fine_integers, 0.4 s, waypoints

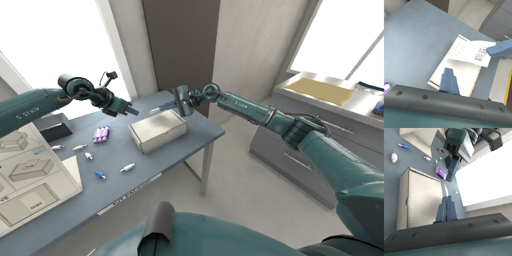R 579 14 165, 30 89 -35, 44 20 88, 0. L 593 130 146, 46 -44 -77, -69 -72 1, 0. Base. Camera 112 -16 449, 74 -15 -66, -19 -98 0
57914,1412,16485,-8549,-24244,-17743,10,59323,13021,14579,25405,-10125,9154,0,0,0,0

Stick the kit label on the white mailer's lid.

57407,1183,13435,-8808,-24182,-17743,27,61546,9932,12765,25365,-10112,9299,27,-1,21,1
